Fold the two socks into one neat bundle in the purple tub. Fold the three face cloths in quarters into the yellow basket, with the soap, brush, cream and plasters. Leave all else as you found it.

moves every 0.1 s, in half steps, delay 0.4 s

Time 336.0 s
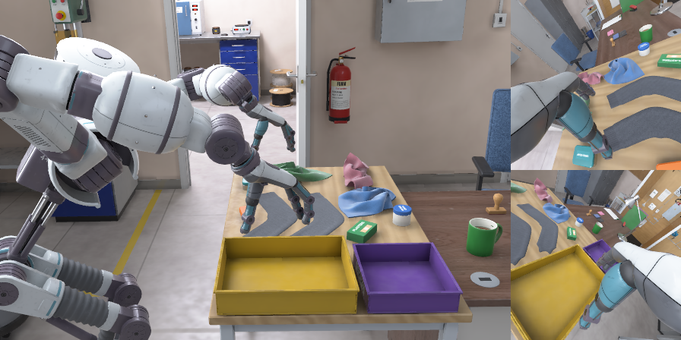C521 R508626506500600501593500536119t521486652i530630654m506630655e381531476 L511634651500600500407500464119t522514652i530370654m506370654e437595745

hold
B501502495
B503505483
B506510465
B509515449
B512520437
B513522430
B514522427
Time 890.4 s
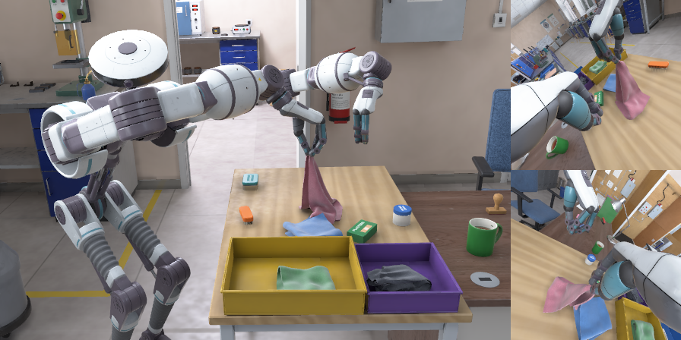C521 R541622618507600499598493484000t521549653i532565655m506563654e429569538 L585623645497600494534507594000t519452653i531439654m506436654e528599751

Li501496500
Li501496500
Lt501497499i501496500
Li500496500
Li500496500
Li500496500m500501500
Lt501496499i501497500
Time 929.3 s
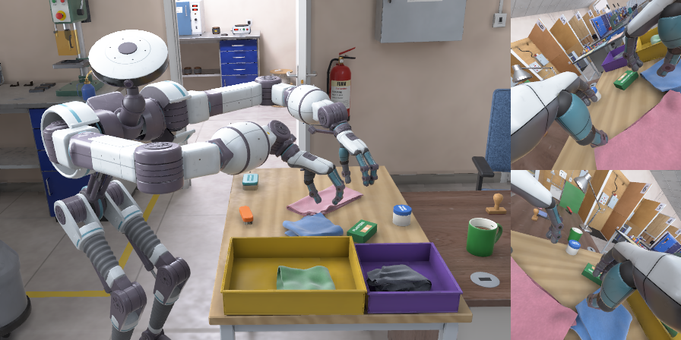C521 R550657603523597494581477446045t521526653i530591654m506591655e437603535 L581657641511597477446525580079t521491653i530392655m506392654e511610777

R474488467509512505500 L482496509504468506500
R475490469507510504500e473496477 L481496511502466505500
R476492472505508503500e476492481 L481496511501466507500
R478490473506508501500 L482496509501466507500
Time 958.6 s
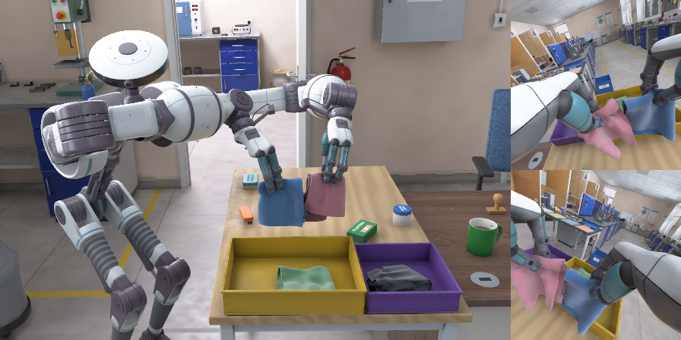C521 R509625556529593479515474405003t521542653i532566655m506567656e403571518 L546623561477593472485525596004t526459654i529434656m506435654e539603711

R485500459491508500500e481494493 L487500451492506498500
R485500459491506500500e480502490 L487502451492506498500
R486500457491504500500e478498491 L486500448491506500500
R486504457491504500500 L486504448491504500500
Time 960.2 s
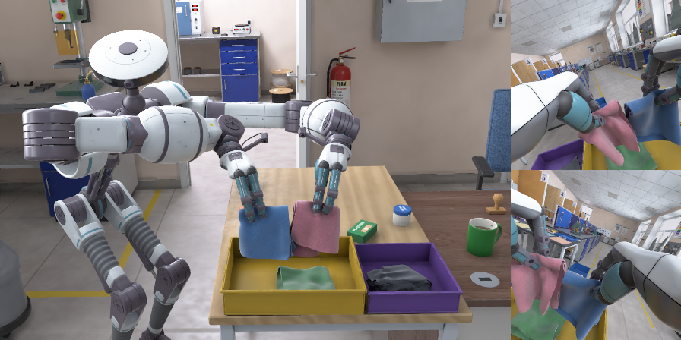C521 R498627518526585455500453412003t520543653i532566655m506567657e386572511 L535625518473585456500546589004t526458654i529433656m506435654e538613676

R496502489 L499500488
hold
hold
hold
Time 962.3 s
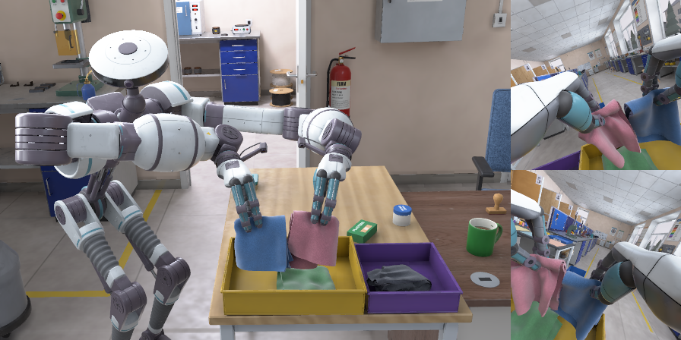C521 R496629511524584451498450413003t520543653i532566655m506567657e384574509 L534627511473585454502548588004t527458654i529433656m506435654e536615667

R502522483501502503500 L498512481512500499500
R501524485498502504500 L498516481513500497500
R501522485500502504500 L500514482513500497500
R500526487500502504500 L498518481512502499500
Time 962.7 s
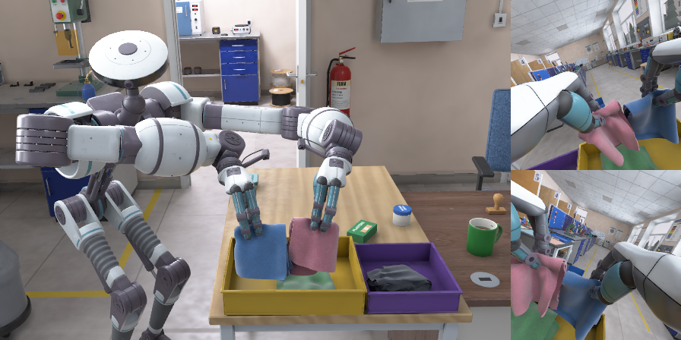C521 R496633507521584451498450413003t520543653i532566655m506567657e384575509 L533630507473588461502541591004t527458654i529433656m506435654e534613661

R501526485502502505500 L499516484513500500500
R502526487501502507500 L497516483513500500500
R501526489501502507500e512502504 L498514486514500498500
R500526496501502507500 L497516487513500497500t499466487e486482466
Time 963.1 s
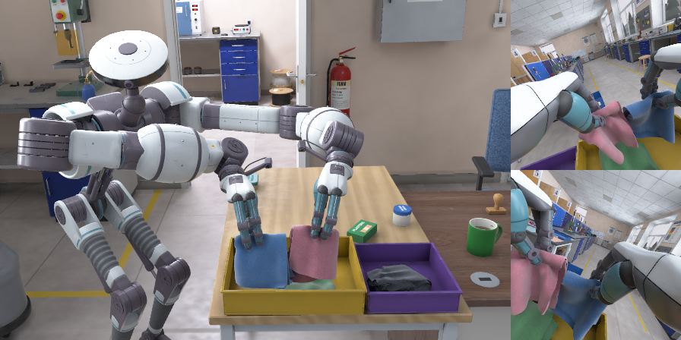C521 R496638504518585451498450413003t520543653i532566655m506567657e385577509 L533633503473591469502532595004t526459654i529433656m506435653e532611654

R501524498502502505500 L500514491512500499500e487482473
R501520507500502504500 L499510493509500500500
R501524516 L498512495509500500500i500525490
R502520523501502503500 L500508496507500499500
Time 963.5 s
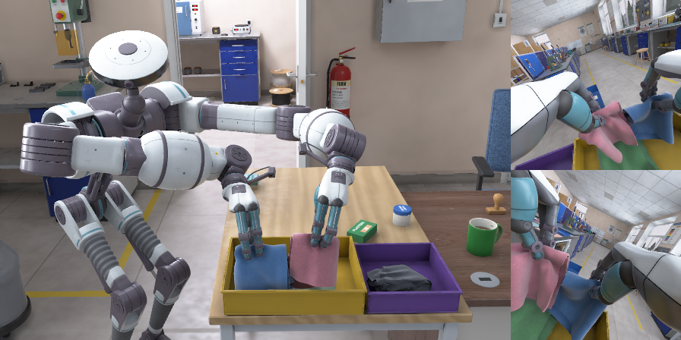C521 R496644502513586451500451413003t520543653i532566655m506567657e387579509 L533637501474594478502523597004t526459654i529433656m506436653e529608647

R502516523 L499506497505500498500m501507497
R502512523504502502500 Lt499464486
R501512525505502503500 L500502500503498499500
R501510525506500501500 L499502502
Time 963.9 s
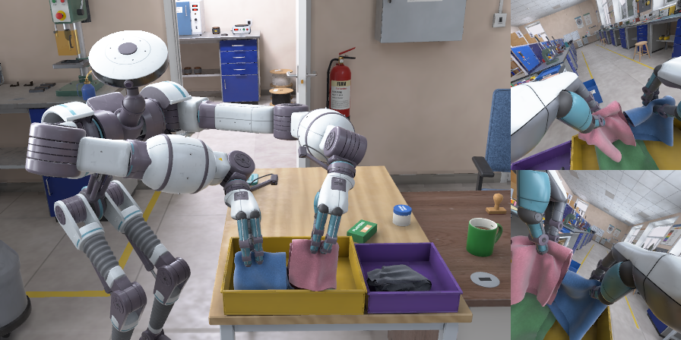C521 R496648504511587452500451413003t520543653i532566655m506567657e391581510 L533639500473595483502518598004t526460655i528435656m506436653e527606643

R501510525504500500500
R500508522504500502500 L499502502503500499500
R502506523504500502500
R502502519504500502500
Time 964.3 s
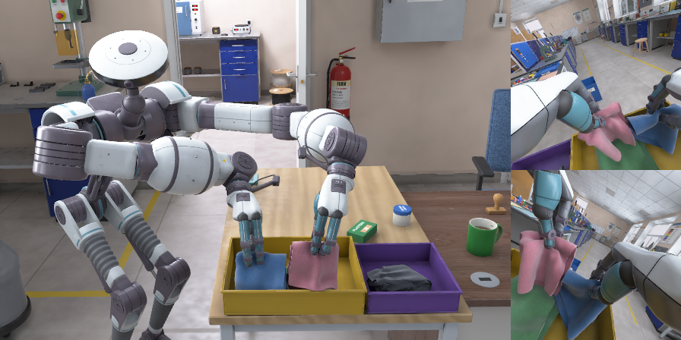C521 R496651509509588454499454411003t520543653i532566655m506567657e393582510 L532640499474595485501516599004t526460655i528435655m507437653e526606643

R502502514 L501500503
R500500509502502501500 L501500503500498500500
hold
hold
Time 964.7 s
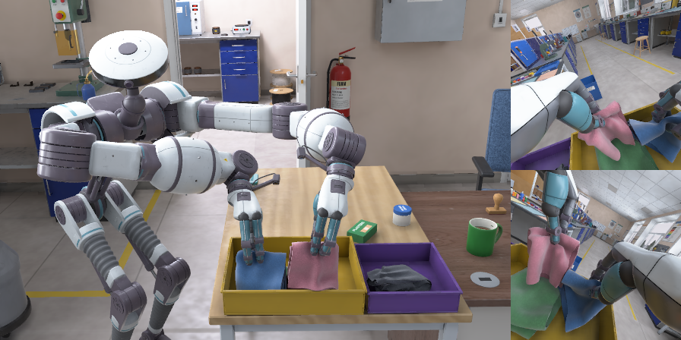C521 R497652514509590457500456410003t520543653i532566655m506567657e395583510 L532640500474596486501514599004t526460655i528435655m507437653e526605642

hold
hold
hold
hold
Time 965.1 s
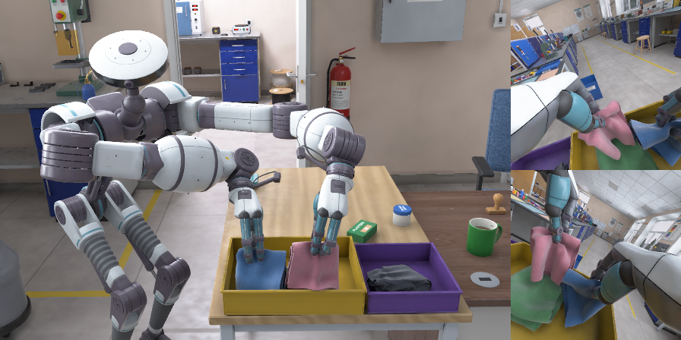C521 R497652516508590457499457410003t520543653i532566655m506567657e396584511 L532640500475596486500514599004t526460655i528435655m507437653e526605643

R499494502501498498500e494492499 L500496504
R500484504502498496500e489484499 L501492512
R498472508505498496500 L501486521500502500500
R498468513505498496500 L500486527
R500460513505498494500 L504482531501502503500
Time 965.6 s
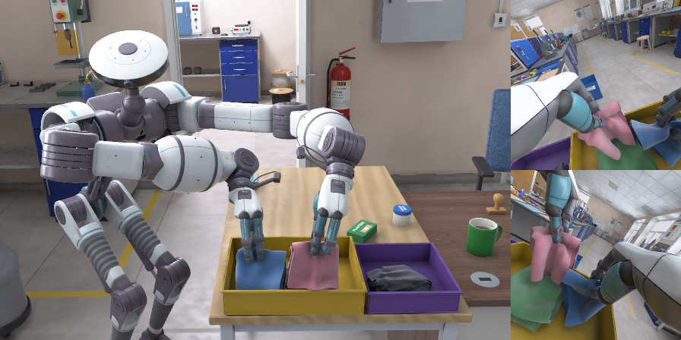C521 R497652516508590458499458409003t520543653i532566655m506567657e395583511 L532640500475596486500514599004t526460655i528435655m507437653e527605643

R500460518507498495500 L504480536
R501462521509498496500 L502480539
R500464522509498496500e488482501 L501478541503500499500
R499464524510498494500e488484501 L501478541
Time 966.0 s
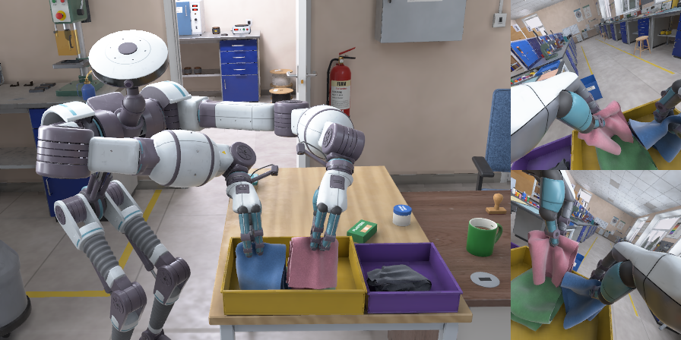C521 R497646518512591461499460408003t520542653i532566655m506567657e392580510 L533637505474596486501514599004t526460655i528435655m507437653e529604648

R500462527510498494500e490484502 L501476541
R499468529511498496500e493488501 L502480544504502502500e512484538
R501470530511498496500e495488502 L502480544i501523490
R501472530511500496500 L504480545
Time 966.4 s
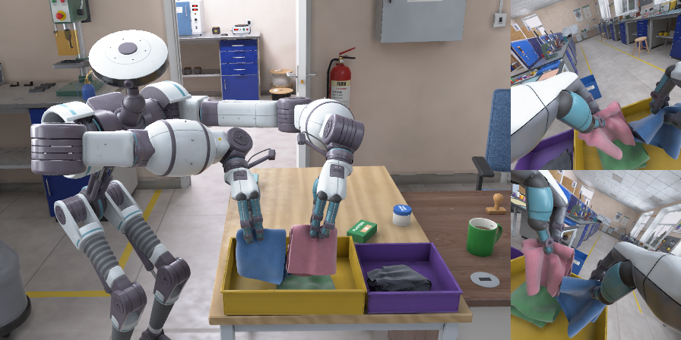C521 R497638523516593467499466406003t520542653i532565655m506567657e390577510 L533633513474596487501513599004t526460655i528435655m507437653e532602656

R500476531510500494500 L502482544502500501500
R500484531510498494500 L502490544504500500500m500507497
R501490534512498495500 L502494544
R501496534513500497500 L501498546
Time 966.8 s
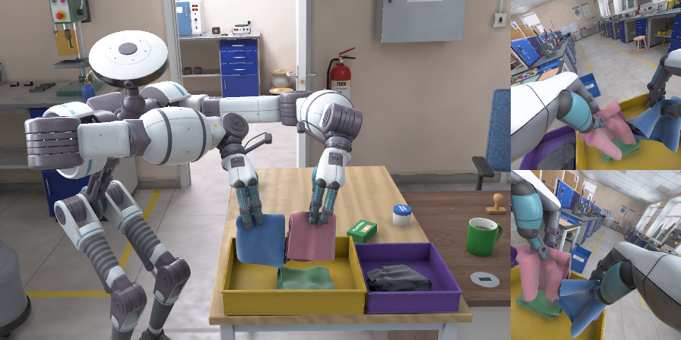C521 R497633528519594473500473404003t520542653i532565655m506566656e389575510 L533629521474596489501512599004t526460655i528435656m507437653e535599664

R502498539514500498500 L501498550504500502500
R502500544516500499500e510502503 L502500553506500501500
R501500547516500499500e512502504 L504500554
R499500547515500501500i497481492e511498505 L502500553504502500500e504492545
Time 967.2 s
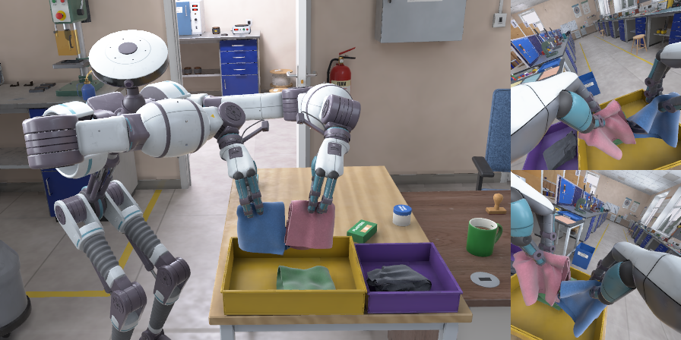C521 R497630536523595481499481402003t520542653i532565655m506566656e389576510 L534627531474596490501510599004t526460655i529435656m506437653e537599673

R500500545515500501500e509482509 L502500553
R502498539516500499500e504472511 L500496549506500501500
R502498535516500499500t504532488i492485493e501480507 L500498545
R501498525516500499500t504533488m501486493e496500498 L502500537506500501500
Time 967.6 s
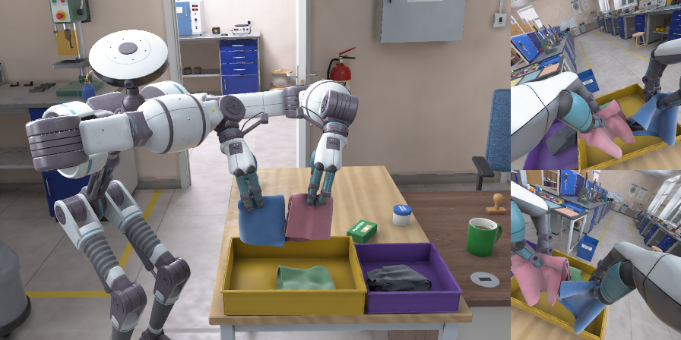C521 R497630546524597492499492400003t520541654i534564654m506566656e391576511 L535627543474596493501508600004t526460655i529435656m506437653e538598683

R499504515516498499500e492510494 L502504528
R500522504520498501500i496483492e487524486 L503512521505502503500
R500538500521500502500i497482492e486532484 L500520518505502503500
R501548498521500502500 L500526513505502503500
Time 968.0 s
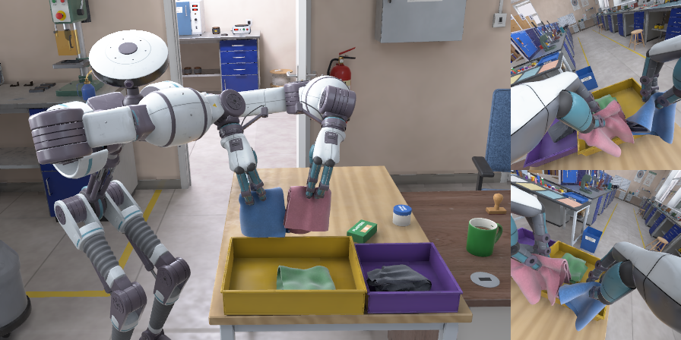C521 R498630554524597502499502400002t519541654i533562654m506565656e392573513 L535627552474596496501505600004t526460655i529435656m506437653e539597691

R502550496519500503500i494484493 L501524507505500503500
R500544487514498503500 L502518496
R499538475509498505500 L500512487
R498532463506498505500 L498510481
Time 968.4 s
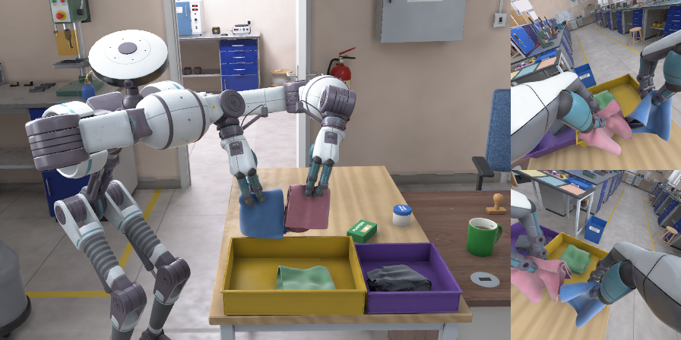C521 R497635555523596514499514401002t520541654i535561654m506565656e390579510 L535630556473596498501502600004t526460655i529435656m506437653e539599693

R500530460506500505500 L498508477
R499528457504500505500e480516490 L499508475
R499528459504498505500e483508494 L499508475
R499524459502498505500e486510493 L498510477e497496479
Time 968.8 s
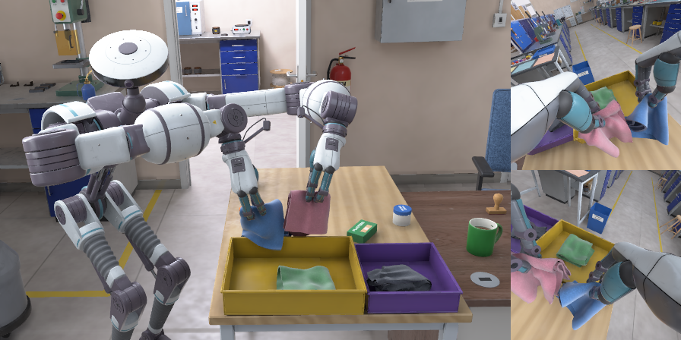C521 R497644551520595523500523403002t520540654i536560654m506565656e387585507 L535634554472596500501500600004t526460655i529435656m506437653e539600691

R500522460e492512494 L497508479e497498479
R501518462498500504500 L499504479e497500479
R499520466500500504500 L499510484e498506486
R500512473 L501506485
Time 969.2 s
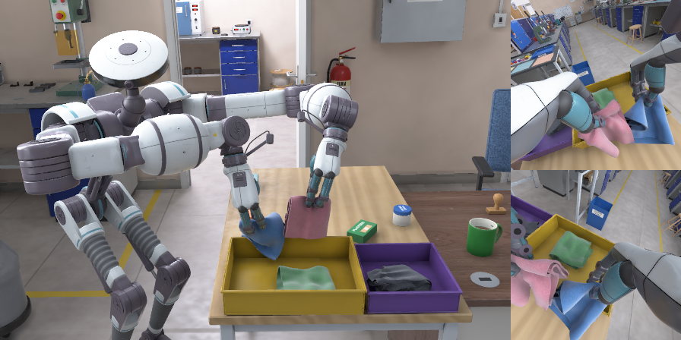C521 R497650543517595526500526404002t520540654i536560654m506565656e384588506 L535635550472596500501500600004t526460655i529435656m506437653e539601686

R499508479499498502500 L499504488
R498504490
hold
hold
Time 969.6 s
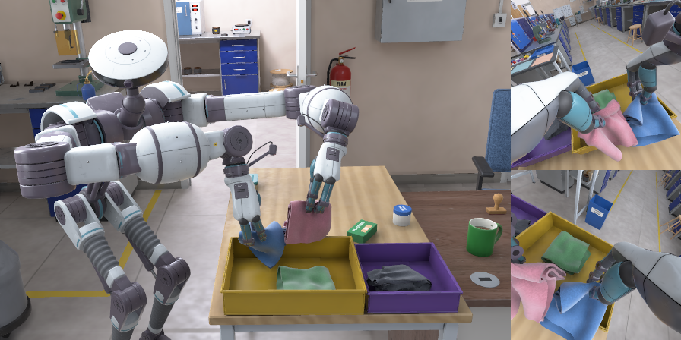C521 R497653536514596526499526404002t520540654i536560654m506565656e383590505 L534637546472596500501500600004t526460655i529435656m506437653e539601683

hold
hold
hold
hold
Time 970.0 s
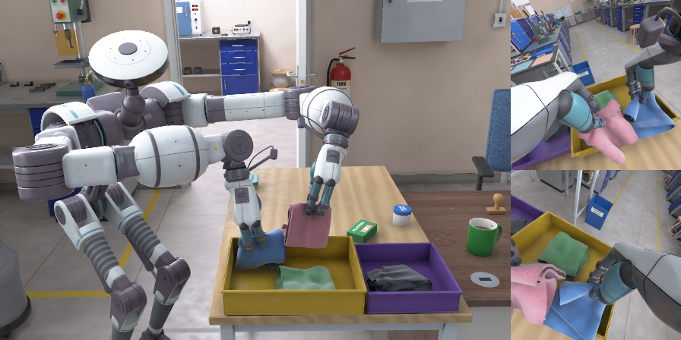C521 R497654534513596526500526403002t520540654i536559654m506565656e382590505 L534637545472596500501500600004t526460655i529435656m506437653e539601682

hold
hold
hold
hold
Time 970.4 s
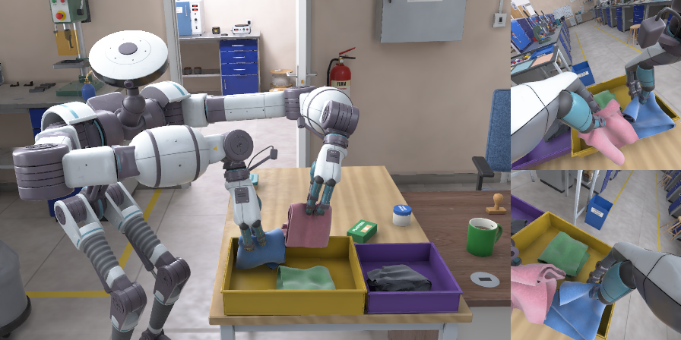C521 R497654534513596526500526403002t520540654i536559654m506565656e382590505 L534637545472596500501500600004t526460655i529435656m506437653e539601682

hold
hold
hold
hold
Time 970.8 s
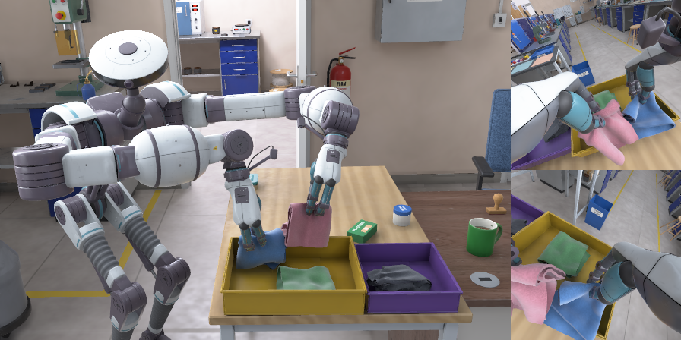C521 R497654534513596526500526403002t520540654i536559654m506565656e382590505 L534637545472596500501500600004t526460655i529435656m506437653e539601682

R501500498
R501500494 L501502498
R499502488499502502500 L501502494
R500504482498502504500 L502504492
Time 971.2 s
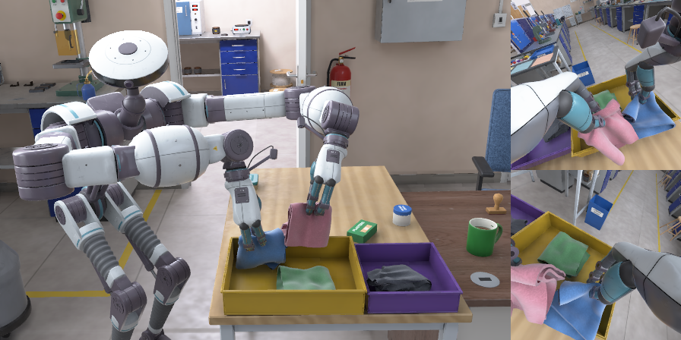C521 R497654534513596526500526403002t520540654i536559654m506565656e382590505 L534637545472596500501500600004t526460655i529435656m506437653e539601682

R500506478498502504500 L501504489
R499510470498502504500 L502506487500498500500
R498512468495504504500 L502506487
R498512468495504504500 L502506487501498503500
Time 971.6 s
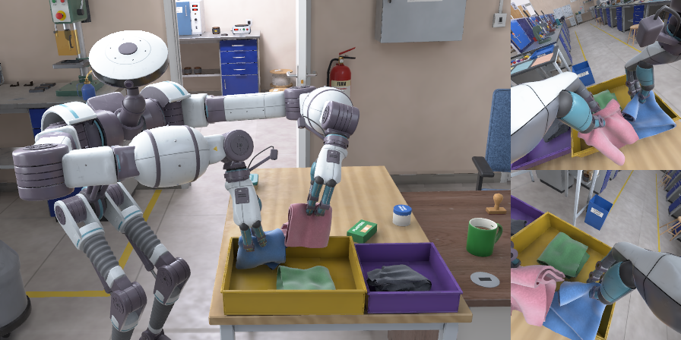C521 R497654533512596525499525403002t520540654i536559654m506565656e382590505 L534637544472596500501500600004t526460655i529435656m506437653e539601681

R502512470495504504500 L502506487
R501514471495502504500t505534487 L502506487500498500500
R501516471495502504500e504494502 L501506489
R499518470493504505500e505494503 L500504491500498500500
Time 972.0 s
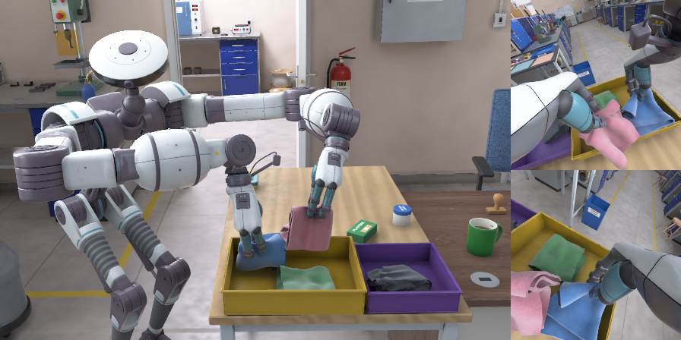C521 R497656527510597523496523403002t520540654i536560654m506565656e383591505 L535639542472596500500500600004t526460655i529435656m506437653e538602679

R500518473493504505500 L500504491
R499522475493502505500 L501506489500498500500
R499526475493502505500 L500508491
R500526478493502505500 L500506491500498500500
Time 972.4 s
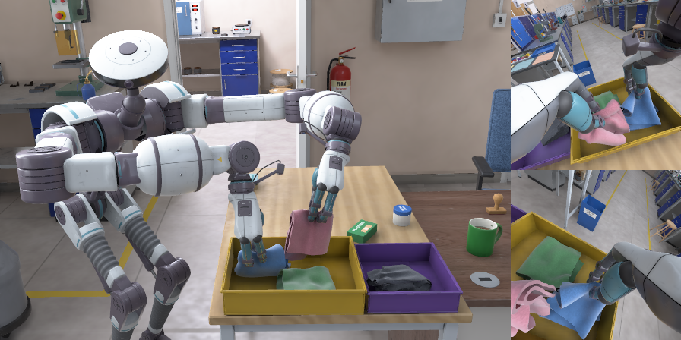C521 R497660520507598520494520402002t520540654i536560654m506565656e384591505 L535640539471596500499500600004t526460655i529435656m506437653e538602677

R501526480493502505500 L501504494
R501526485492500503500 L500504496500498500500
R501526489492500503500 L500504496
R499520493495500502500 L499504497500498500500
